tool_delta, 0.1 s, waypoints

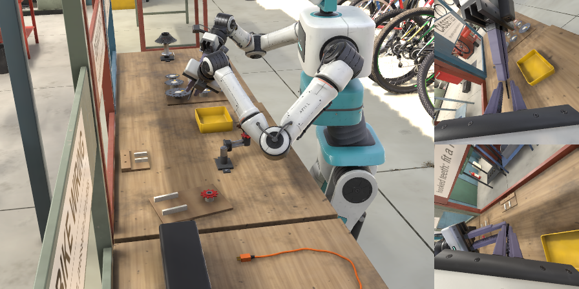R -90 593 1782, -41 65 -64, 12 74 66, 4. L -97 611 1755, -32 58 75, 86 51 -3, 20. Base. Camera 799, -1 42 91, 100 2 0

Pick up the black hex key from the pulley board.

R500500500499500500496 L500500480500500500500 B500500500
